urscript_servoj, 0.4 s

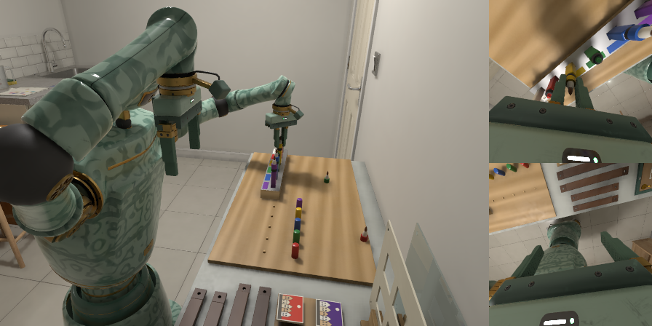R joints 158 39 -88 106 -95 140 -158, 378 -164 341, 0 0 -100, 0 -100 0, 110. L joints 107 72 -69 97 147 -141 -153, 510 442 131, 0 0 -100, -80 -60 0, 18. Torso joints 160. Base. Camera 602 -685 590, -18 88 -43, 98 20 -1
servoj([2.7532, 0.6881, -1.5292, 1.8529, -1.6662, 2.4503, -2.7560]) # right
rq_move(0) # right
servoj([1.8620, 1.2585, -1.2104, 1.6891, 2.5673, -2.4664, -2.6707]) # left
rq_move(213) # left
set_torso([0.160])
set_base([0.000, 0.000, 0.0000])

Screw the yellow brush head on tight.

servoj([1.8541, 1.2617, -1.2024, 1.6954, 2.5530, -2.4538, -2.6791]) # left
rq_move(185) # left
set_base([0.000, 0.000, -0.0004])
